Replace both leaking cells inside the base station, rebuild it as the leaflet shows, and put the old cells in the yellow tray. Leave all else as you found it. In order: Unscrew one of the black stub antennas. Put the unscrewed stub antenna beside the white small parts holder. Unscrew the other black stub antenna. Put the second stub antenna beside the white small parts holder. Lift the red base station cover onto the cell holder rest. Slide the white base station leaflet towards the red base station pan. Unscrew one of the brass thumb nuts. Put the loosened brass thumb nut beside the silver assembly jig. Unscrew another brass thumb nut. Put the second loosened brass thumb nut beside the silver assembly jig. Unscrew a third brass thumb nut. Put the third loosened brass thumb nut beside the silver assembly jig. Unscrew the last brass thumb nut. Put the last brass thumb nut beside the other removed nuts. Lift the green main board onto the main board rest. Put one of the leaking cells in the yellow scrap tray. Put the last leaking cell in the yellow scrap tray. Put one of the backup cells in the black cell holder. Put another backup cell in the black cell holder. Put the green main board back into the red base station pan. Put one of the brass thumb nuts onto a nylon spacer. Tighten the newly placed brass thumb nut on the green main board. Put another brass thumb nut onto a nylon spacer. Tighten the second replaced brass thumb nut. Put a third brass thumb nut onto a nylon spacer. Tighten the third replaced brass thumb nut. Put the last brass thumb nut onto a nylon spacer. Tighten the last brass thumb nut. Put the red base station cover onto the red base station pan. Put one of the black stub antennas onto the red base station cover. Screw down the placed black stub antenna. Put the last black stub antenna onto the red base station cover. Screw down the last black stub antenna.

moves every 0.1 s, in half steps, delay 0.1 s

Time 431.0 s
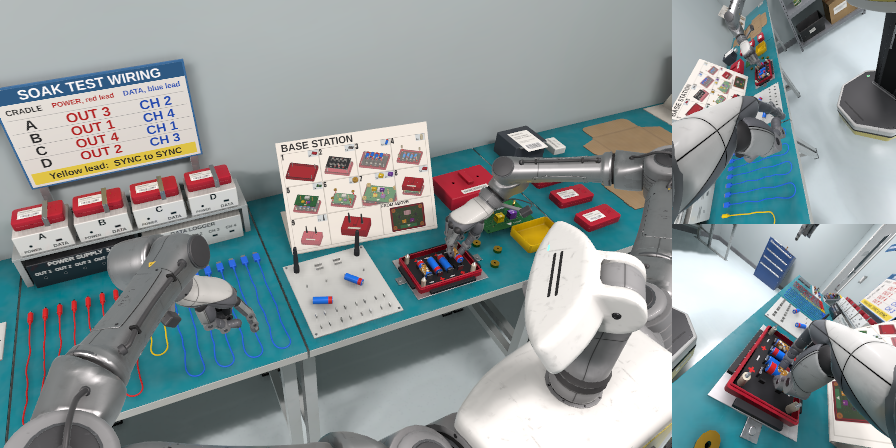C540 R574730503486599494408484464003t517538634i517566635m507549567r489546560e666650469 L443686401488599492420486441000t527415602i531381631m506456570r489459563e433620307

Rt501517494
Rt501517494
R499498498t501517494
Rt501517494
Rt501517494
Rt501517494
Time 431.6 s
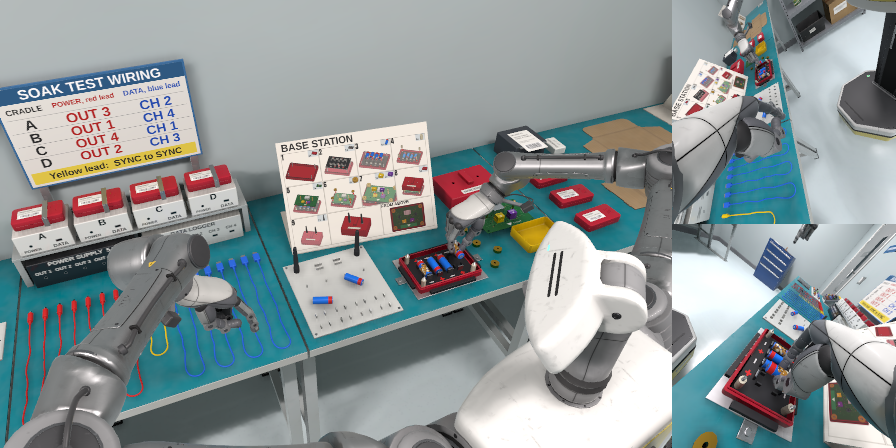C540 R574728503486599494408484464003t517538634i517566635m507549567r489546560e666649468 L443686401488599492420486441000t527415602i531381631m506456570r489459563e433620307

R502482499505502494500t501516494
R502458499509502483500t501516495i502485495
R523448507508512478500t501516495e506456488
R560460522505528481500t501515495e529458472
R590478534503542488500t501515495e551470458
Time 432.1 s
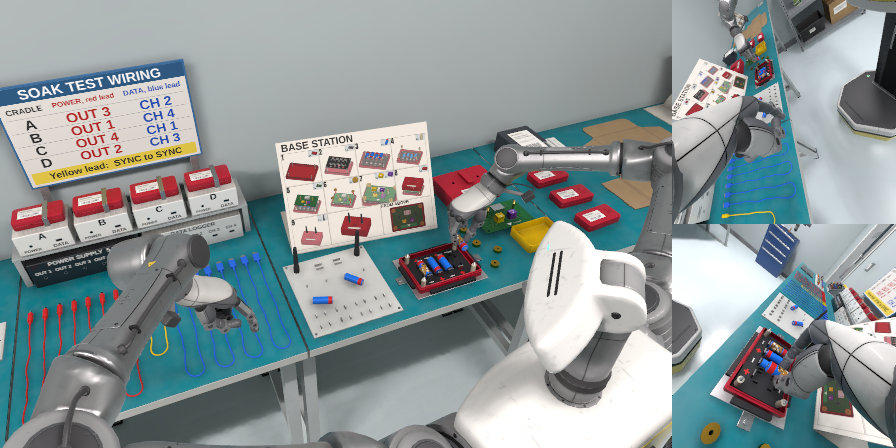C540 R580720505498600499404498472003t517538634i517566635m507549567r489546560e669642465 L443686401488599492420486441000t527415602i531381631m506456570r489459563e433620307

R606494542502548496500t501515495e557484453
R611504543500550500500t501515495i502486495e556490452
R611506543500550500500t501515495e552488450
R609504542502550499500t501514495
R609504542502550499500t501514495
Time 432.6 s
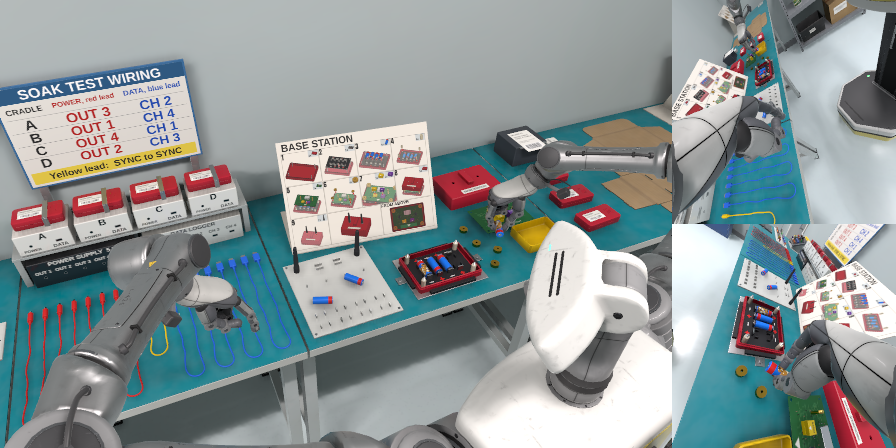C540 R608720517500600500401500517003t517538634i517566635m507549567r489546560e684638452 L443686401488599492420486441000t527415602i531381631m506456570r489459563e433620307

R611504543500550500500t501514495
R610504544500550500500t501514495
R606510542502548499500t501514495
R595516538502544499500t501514495
R568534526502532499500t501514495
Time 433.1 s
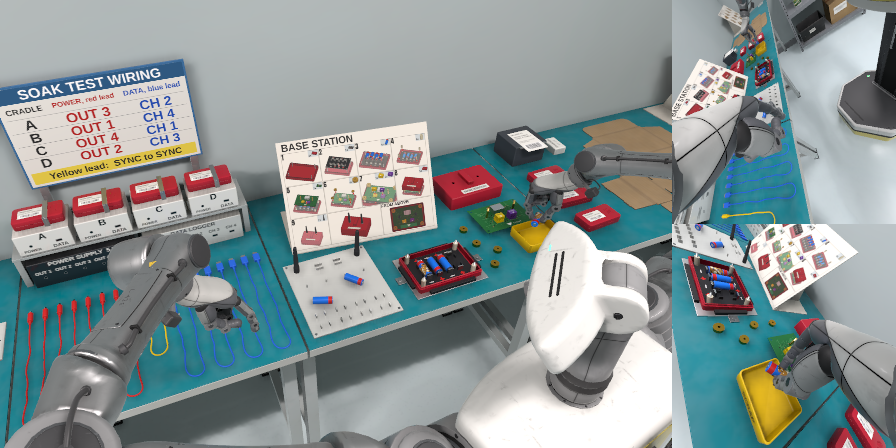C540 R636723528499600499418500557003t517538634i517566635m507549567r489546560e691637443 L443686401488599492420486441000t527415602i531381631m506456570r489459563e433620307

R537554512502518499500t501514495
R514562505t501514495
R501554502t501514495
R499540498t501514495
R499526496t501514495
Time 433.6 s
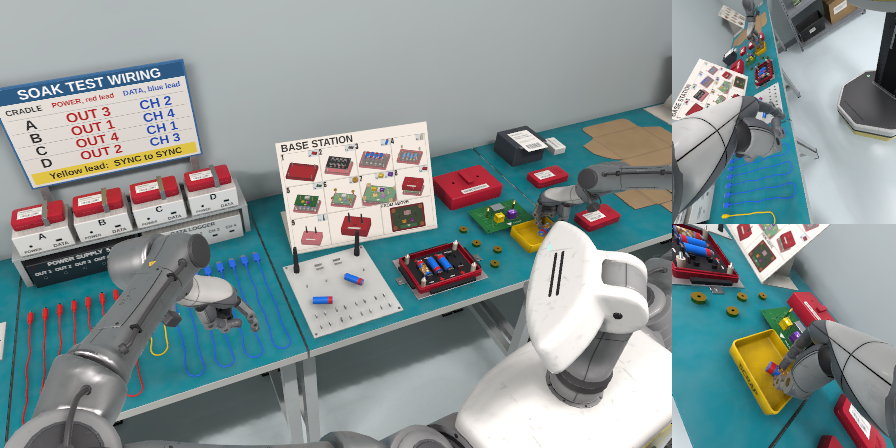C540 R641737530500600499423500563003t517538634i517566635m507549567r489546560e689640447 L443686401488599492420486441000t527415602i531381631m506456570r489459563e433620307

R499514496t501514495
Rt501514495
Rt501515495
Rt501514495
Rt501514496
Rt500507498i501494498
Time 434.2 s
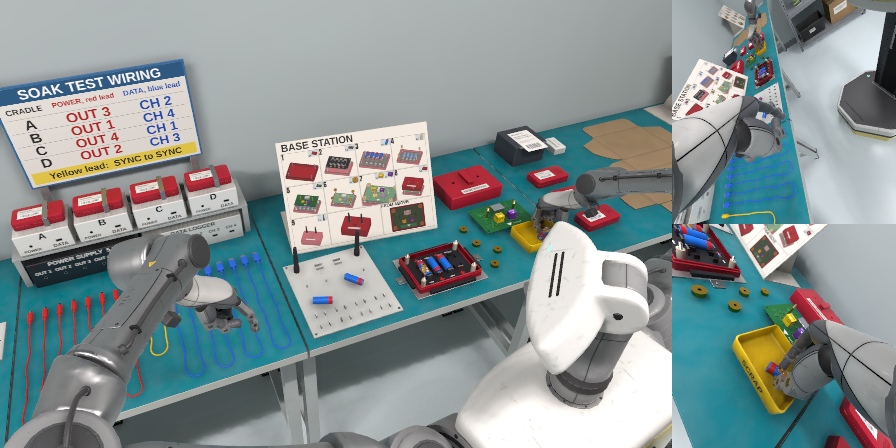C540 R641739530500600500423500563003t517538634i517566634m507549567r489546560e689641447 L443686401488599492420486441000t527415602i531381631m506456570r489459563e433620307

Rt500501500i500501500
R500498497t500499500
hold
R499482498t500499500i500501500
R499458498t500499500
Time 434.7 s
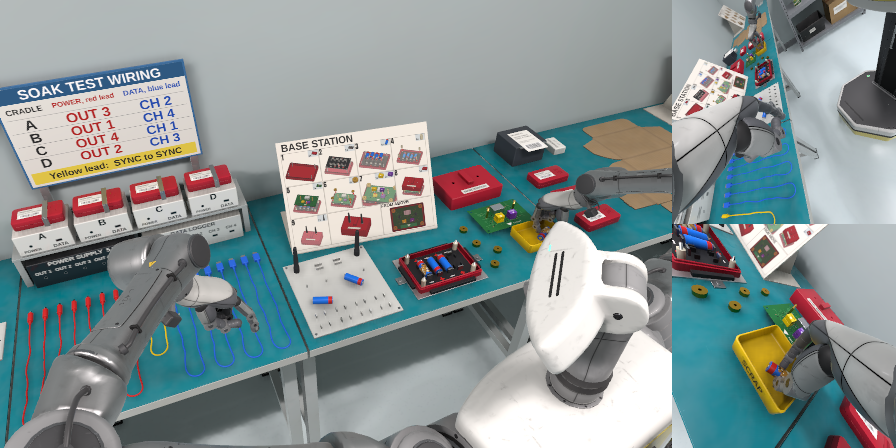C540 R641738530500600500423500563006t516536634i517568635m507549567r489546560e689641447 L443686401488599492420486441000t527415602i531381631m506456570r489459563e433620307

R500432497t500498500i500502500m500500501
R499418496t499495500m500500502r500498505
R479422489499492498500m500498508r500499506
R448440479499482496500m500498509r500499506
R420466468499474496500m499500505r500499506
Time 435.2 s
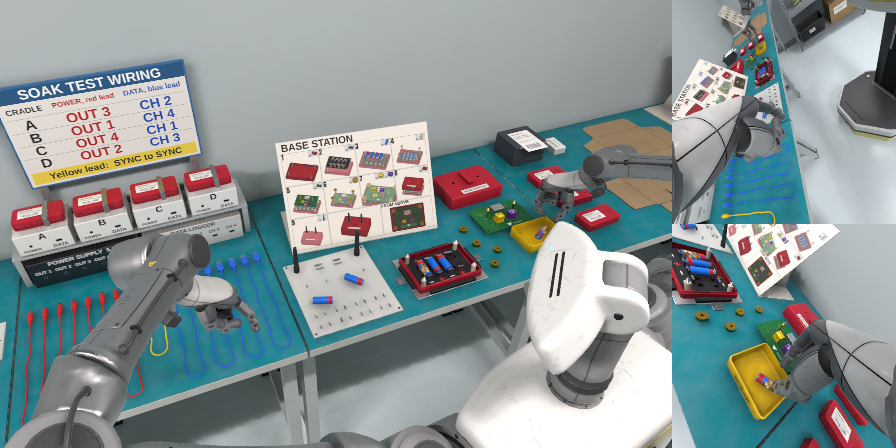C540 R638721529501600500420501560011t515531634i517570635m507547573r489545566e691636442 L443686401488599492420486441000t527415602i531381631m506456570r489459563e433620307

R401484460499468496500t500499500i500501500m499501504
R394496455499464496500i500501501m500500502r500499503e473504536
R393498454498462494500m500499503e466504541
R392496455499462496500m500500502e461506545
R393500454499462496500m500500502e457510549
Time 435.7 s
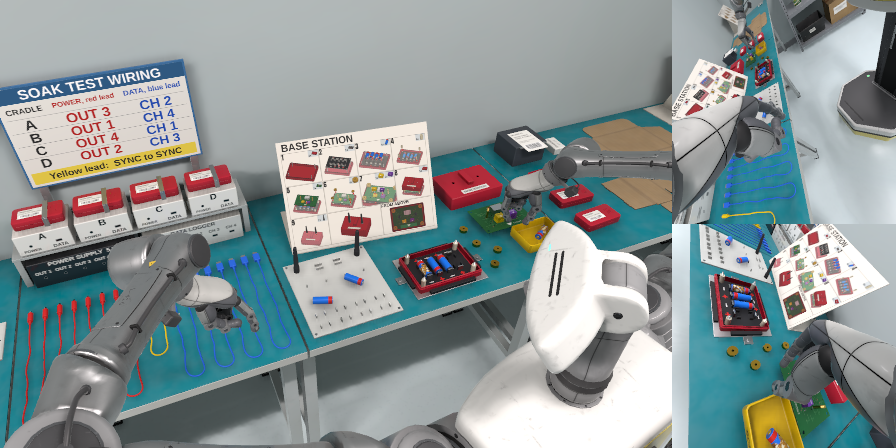C540 R609719517506600500405506530013t515530634i517572636m507546579r489543571e685637450 L443686401488599492420485441000t527415602i531381631m506456570r489459563e433620307

R393498454499464496500i499499500e451508551
R392500452498464494500
R393498454498462494500
R393498454499462496500
R393498454499464496500
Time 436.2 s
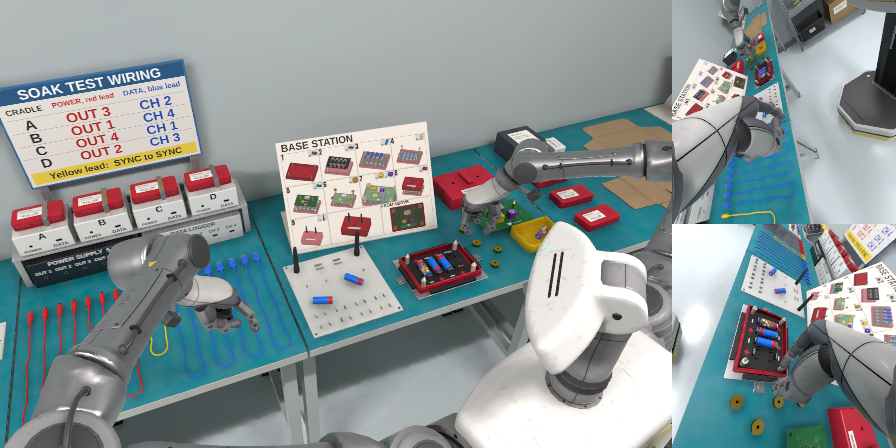C540 R581719506511599502401511497012t515530634i516571636m507547580r489543571e671639463 L443686401488599492420485441000t527415602i531381631m506456570r489459563e433620307

R393500454499464496500e418510554
R396502454498464497500e406508552
R401504458498466497500
R423516466499472496500
R449536476500482497500
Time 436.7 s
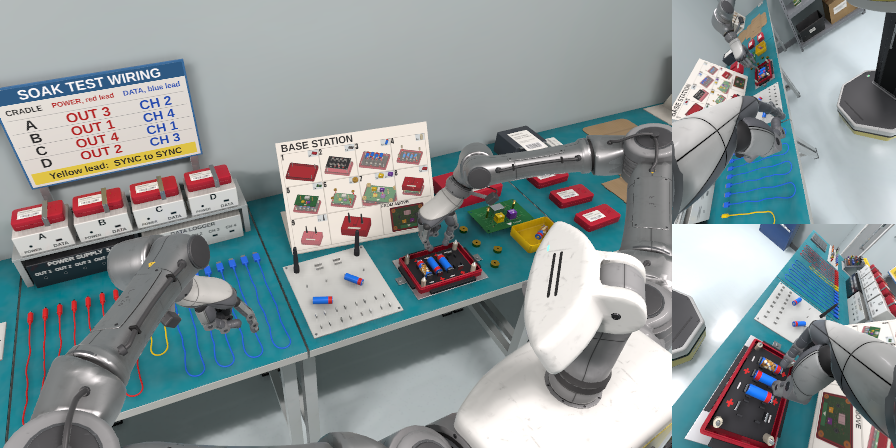C540 R557720497514599505406515469012t515530634i516571636m507547580r489543571e654641473 L443686401488599492420486441000t527415602i531381631m506456570r489459563e433620307

R475544487500492500500
R494540495
R502524499
R503510498
hold
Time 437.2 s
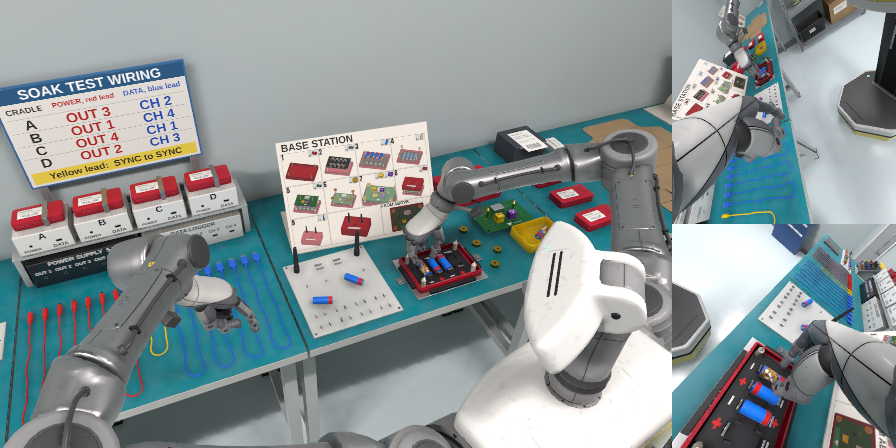C540 R552729494515599505408516464012t515530634i516571636m507547580r489543571e646647477 L443686401488599492420486441000t527415602i531381631m506456570r489459563e433620307

hold
hold
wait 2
R503498500500498500500
hold
hold
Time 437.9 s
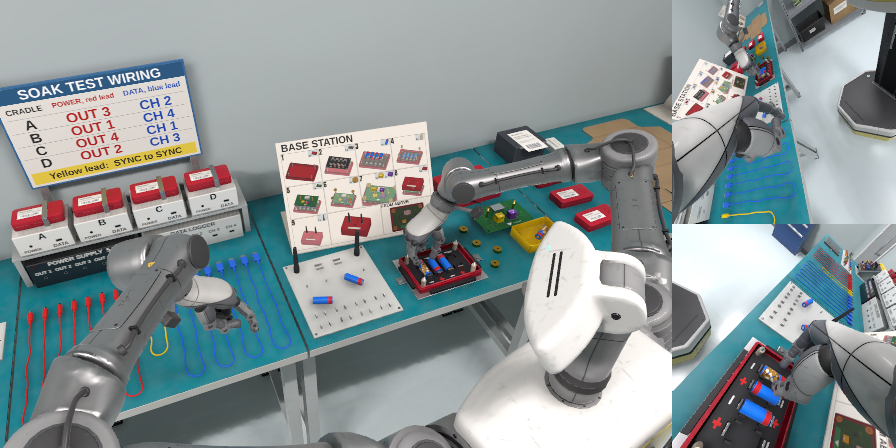C540 R553729495515599505408516463012t515530634i516571636m507547580r489543571e646647477 L443686401488599492420486441000t527415602i531381631m506456570r489459563e433620307

R502502499t500499500i500498499
R502514499501502502500
R500528500t500504499i501494498m500500499
R500530500t500501500i500500501m500501500
R502524499i500501500
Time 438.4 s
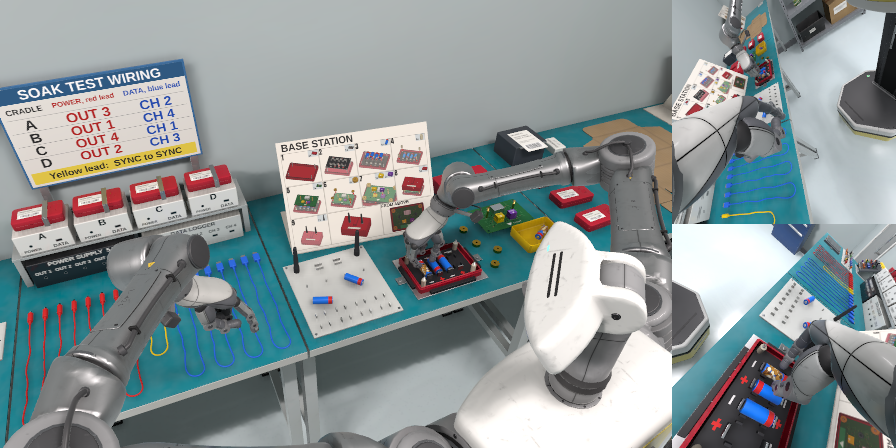C540 R552734495515599506408516464009t516532633i517567635m507547579r489543571e645649478 L443686401488599492420486441000t527415602i531381631m506456570r489459563e433620307

R502518499t500506499i500495499m500500499r500500499e488504504
R502516499t501513497i502487496m500500496r500500497e494502502
R502508499t501514496i502485495r500500497
Rt501513496i502489496m500500497r500500497
Rt501512497i502490497m500500497r500500497
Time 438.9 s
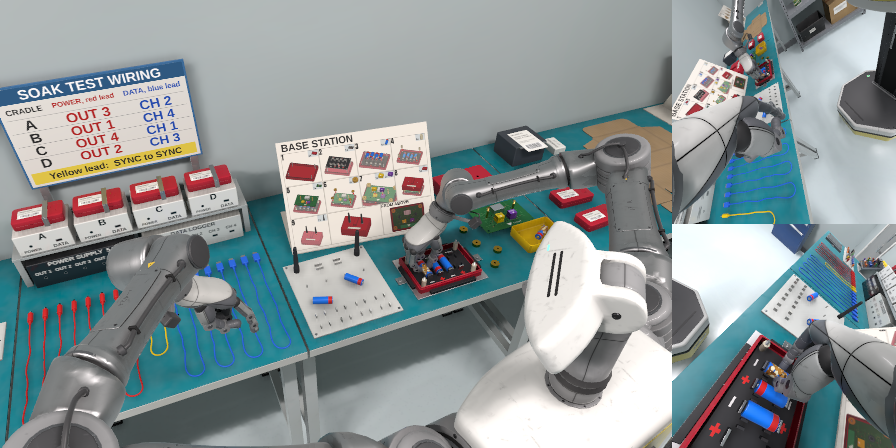C540 R552737495514599506408516464003t516536633i517564634m507547576r489543568e644650478 L443686401488599492420486441000t527415602i531381631m506456570r489459563e433620307

Rt500510497i501491497m500500497r500500497
Rt500512497i501490497m500500497r500501497
Rt501515495i502486495m500500497r500501497
Rt501516495m500500497r500501497
Rt501516495i502485495m500500497r500501497
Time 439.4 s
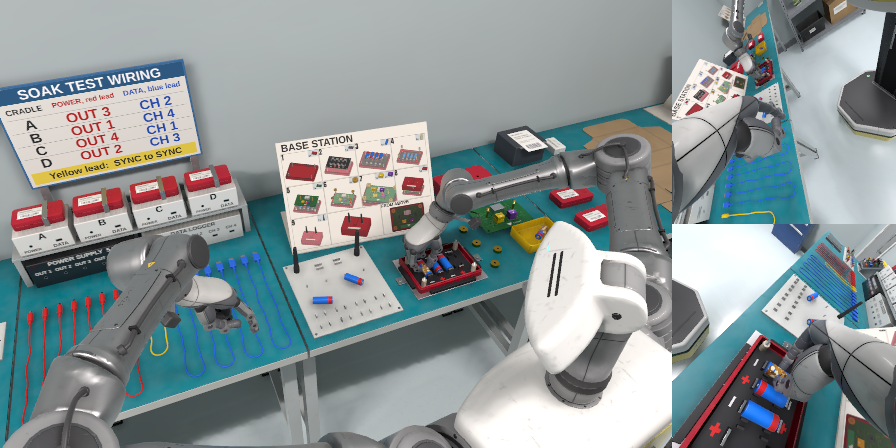C540 R552736495514599506408516464003t516536633i517564634m507547571r489544563e644650478 L443686401488599492420486441000t527415602i531381631m506456570r489459563e433620307

Rt501516495m500501497
Rt501516495r500501499
Rt501516495r500502499
R502498499t501517495
R502492499t501517495
R502486499t501516495
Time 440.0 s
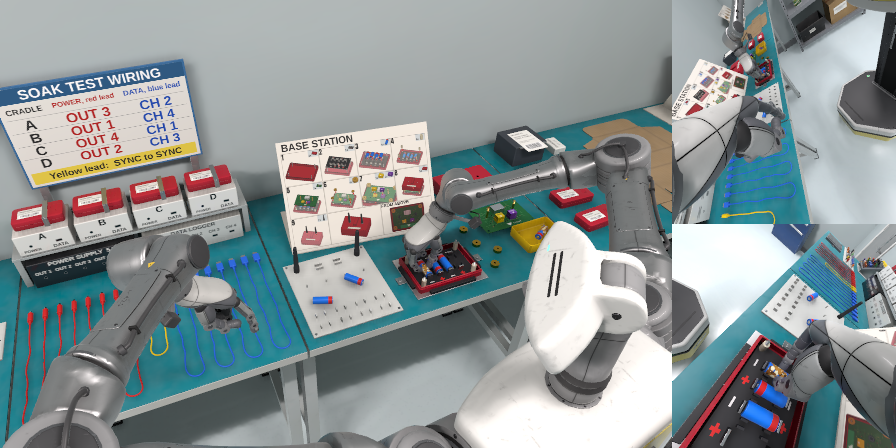C540 R552736495514599506408516464003t516537633i517564634m507548568r489547560e644650478 L443686401488599492420486441000t527415602i531381631m506456570r489459563e433620307

R503480498t501517494i503483494
R503478498t501512496i502489496
R502476499t499501500i500497500m500500501r500499501
R502472499t499503499i500496499m500500502r500499502
R502472499t499494503i499506503m499499512r500497511
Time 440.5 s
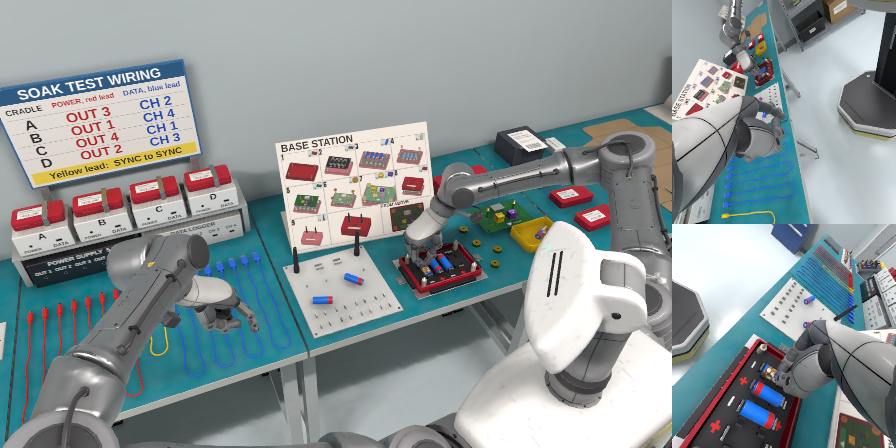C540 R552732495514599506408516464000t518544631i518557633m507548568r489547560e645648478 L443686401488599492420486441000t527415602i531381631m506456570r489459563e433620307

R502482499t499497503i499503503
Ri500501502
Rt501503500i501496500
R502502499t500498500i500503500
R498512497504500495500t499494500i499508500
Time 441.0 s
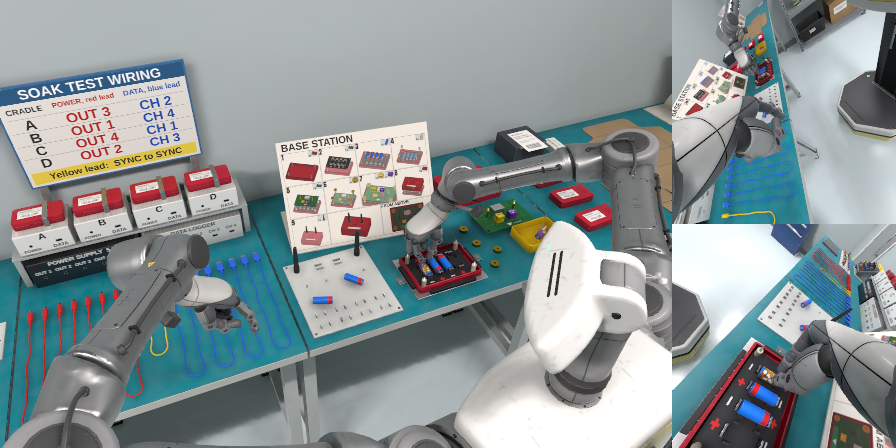C540 R552728495514599506408515464000t517541635i518559636m506547580r489544571e646646477 L443686401488599492420486441000t527415602i531381631m506456570r489459563e433620307

R496520495504500489500t498491500i498510500
R496522495503500490500
R498520497502500493500
R500518497
R502516499i500501500
